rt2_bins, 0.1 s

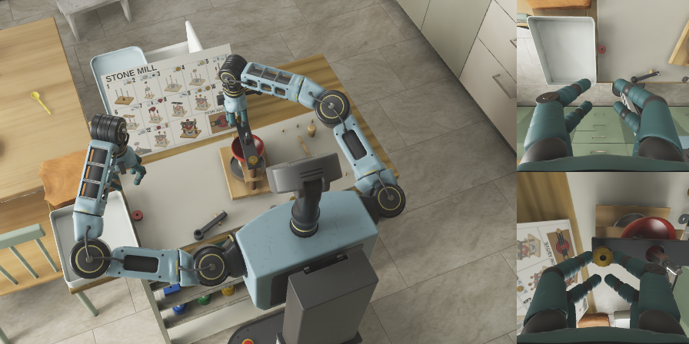R 563 -11 193, 0 0 -100, -100 10 0, 22, tips 18 -19 131, 19 20 131, -19 10 128, -19 -10 128. L 403 360 299, 0 -1 -100, 0 -100 1, 31, tips 19 23 131, 19 -24 131, -19 -24 131, -19 24 131. Base. Camera -532 362 1649, 51 -21 -83, -37 -93 1

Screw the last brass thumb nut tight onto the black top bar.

0 130 126 128 128 128 83 240 128 128 128 128 127 128 128 127 127 128 129 128 128 128 128 128 128 128 183 128 128 128 128 128 128 128 128 128 128 128 128 128 128 128
